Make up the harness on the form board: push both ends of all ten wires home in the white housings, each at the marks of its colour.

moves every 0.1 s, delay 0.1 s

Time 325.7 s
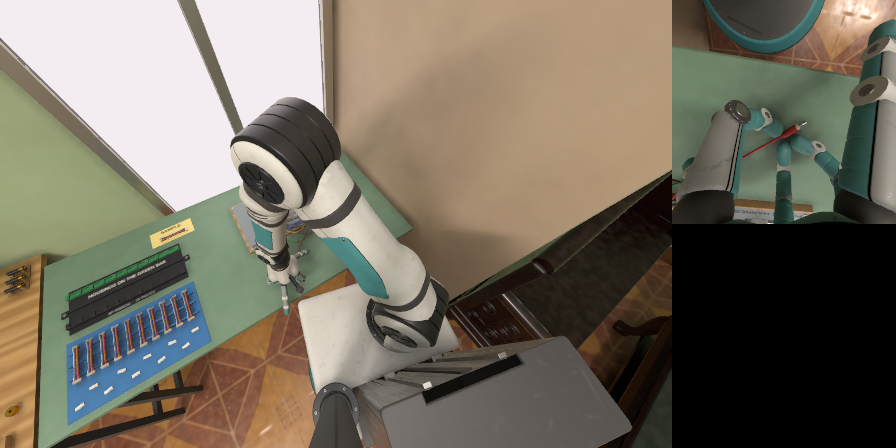C559 R458710318501600500403501523016t500484632i613464629m509513632r491512632l387463629e487551302

Rr500501501
Rt500501501m499499501r501500501
Rt500504501m497497501r503497501
hold
Rt500505500m497496500r503496500
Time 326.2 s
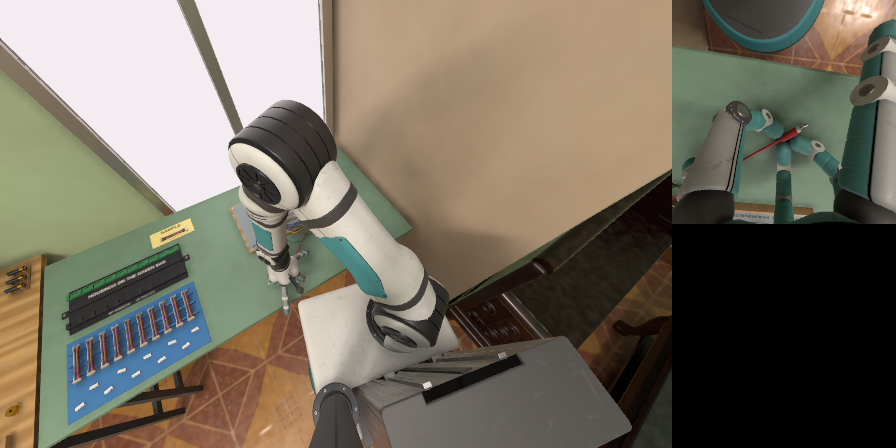C559 R458710318500600500403500523010t500487632i613464629m508511632r492511632l387463629e486551302

Rt500505500m497496500r503496500
Rt500499500m500500501r503496500
Rt500501500r501500500
Rt500503498i499500501m498498498r502498498l501501501
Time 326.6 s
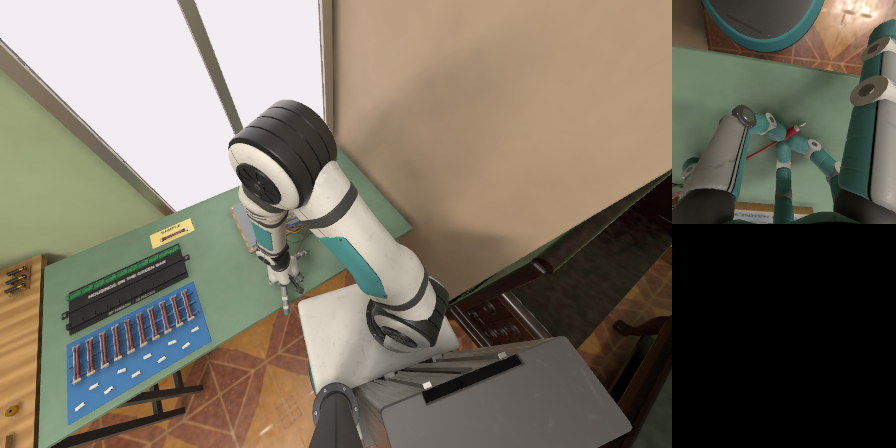C559 R458710318500600500403500523005t500489633i613464629m507509633r494507633l387463629e486551302

Rt500507496i496501503m496496496r503497496l504501504
Rt500507495i493502506m495494495r504495495l507502506
Ri494502505r504495496
Ri494502505l506502505
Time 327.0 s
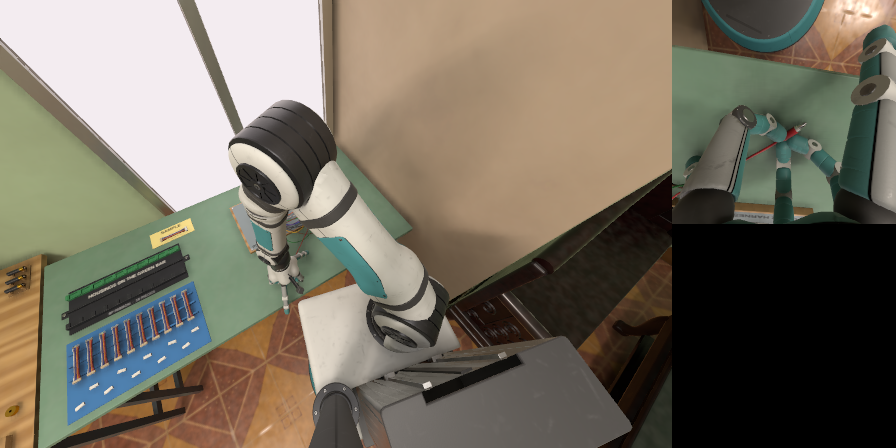C559 R458710318500600500403500523004t500491632i608465634m507509632r494507632l391464633e486551302

Ri494502505l506502505
Ri494502504
Ri494502504l506502505
R502498499
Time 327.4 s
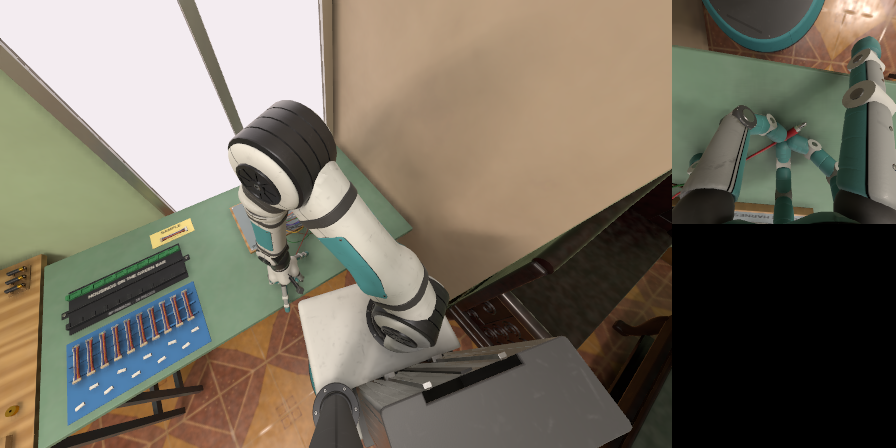C559 R458710318500600501403500523004t500491632i600467639m507509632r494507632l393465634e486551302

R501484500499501500500i495502503l508503506
R500470502499505500500
R497471509499518498500
R494482515499530495500i496501502l503501502
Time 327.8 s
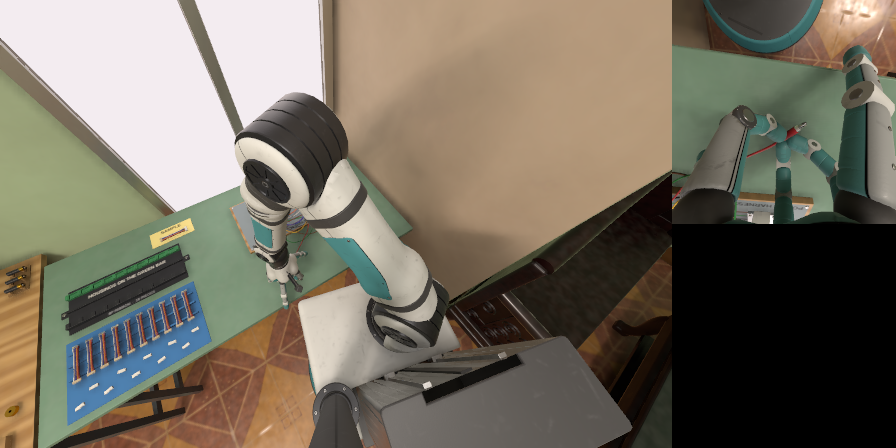C559 R458702319501600500404501529004t500491632i595469642m507509632r494507632l400468640e493545300

R492492518499535494500
R492498519498536494500
R493500519497536495500i497501501l502500501
R493500520497536495500
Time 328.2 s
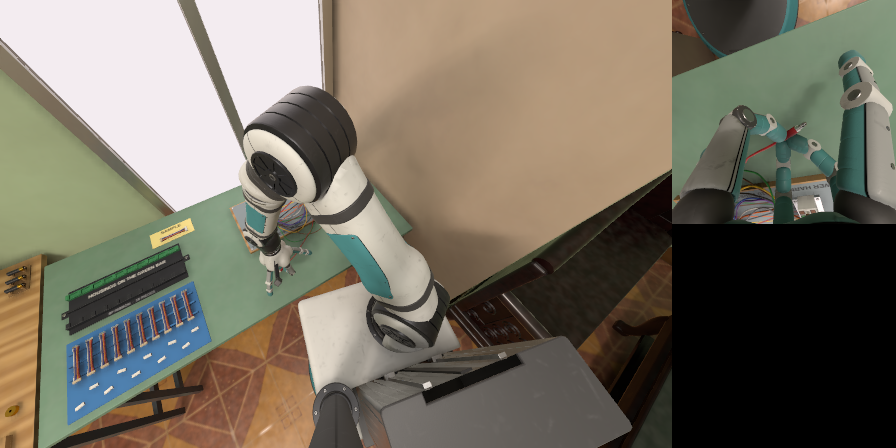C559 R454699327509599495433510573004t500491632i592470644m507509632r494507632l402468641e491548304

R493500519497536496500
R492500519496536497500i499500500l501501501
R493499519495536497500
R494499519495536498500
